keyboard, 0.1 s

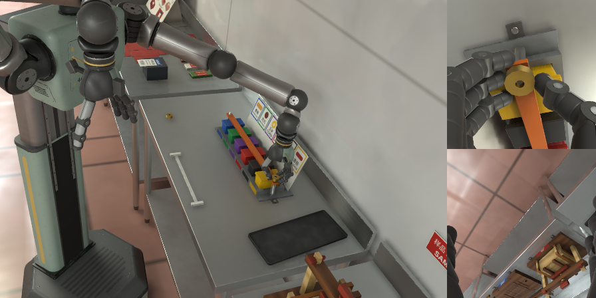R -201 553 813, 0 100 0, 50 0 87, 126, tips 0 -75 145, 23 74 147, 0 74 147, -23 74 147. L 301 1003 1258, -1 100 0, -100 -1 -5, 25, tips 0 20 144, 23 -15 144, 0 -22 147, -23 -15 145. Base. Camera 1101, 6 58 81, 99 -11 0

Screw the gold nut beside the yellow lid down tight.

L> w1 e12 x15
